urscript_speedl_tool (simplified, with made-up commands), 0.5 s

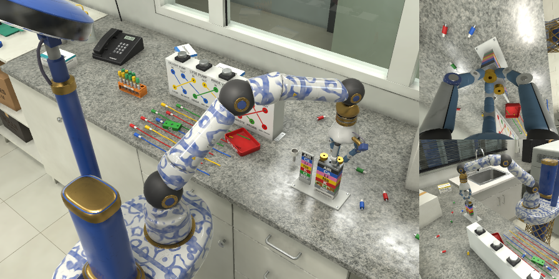R 358 968 1044, 1 100 0, -99 1 12, 19, tips 0 -17 146, 17 11 147, -14 8 146. Base. Camera 2036, -3 64 77, 100 5 0

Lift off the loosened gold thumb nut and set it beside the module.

speedl(in_tool([0.039, 0.035, -0.037, 0.01, 0.01, 0.79]), a=5)
rq_move(248)
set_thumb([0.000, 0.000, 0.000])
set_index([0.000, 0.000, 0.000])
set_middle([0.001, -0.002, -0.001])
set_base([0.000, 0.000, 0.000])
